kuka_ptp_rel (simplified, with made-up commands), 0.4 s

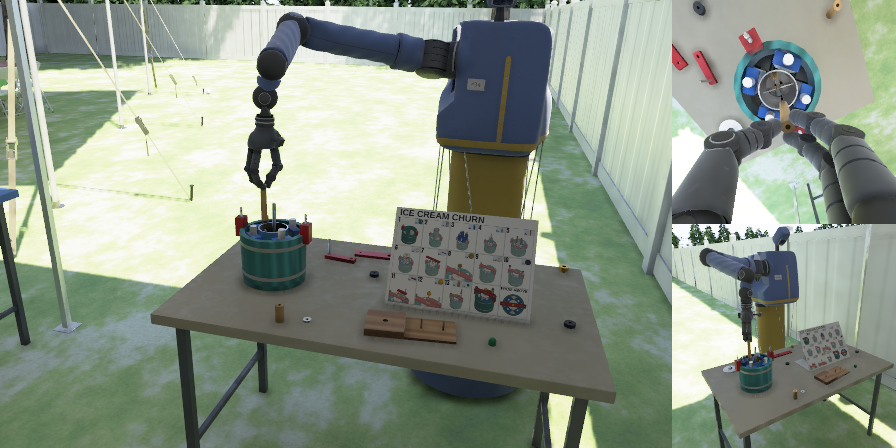R joints 112 56 -125 83 -75 12 141, 817 -606 324, 4 -3 -100, 89 -45 5, 3, tips 0 -13 176, 15 15 178, -15 9 178. Torso joints 782. Base. Camera 2351 190 822, -88 -32 -35, -34 94 1

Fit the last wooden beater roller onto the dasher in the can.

PTP_REL {A1 -1.12, A2 -0.65, A3 -0.01, A4 0.74, A5 0.49, A6 -1.81, A7 1.39}
GRIP(0.0)
